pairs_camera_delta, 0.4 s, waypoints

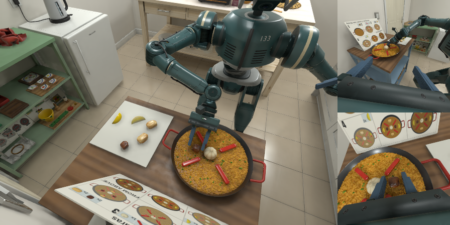R 108 126 681, -30 95 5, -91 -30 27, 42. L 575 -65 617, -94 29 17, -3 -60 80, 110. Base. Camera 664, -1 -65 -76

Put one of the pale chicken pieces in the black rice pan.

R: position x=-73 y=-39 z=-4 rotation rx=-1.5 ry=+4.8 rz=+6.8 grip=+10 | L: position x=+0 y=+0 z=+0 | base forward=+0 left=+0 turn_left=+0.0
